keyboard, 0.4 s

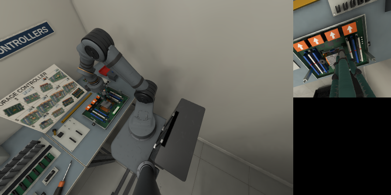R -333 684 405, 0 100 0, 8 0 100, 29. Base. Camera 751, 0 86 51, 100 0 0

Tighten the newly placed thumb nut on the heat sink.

> q47
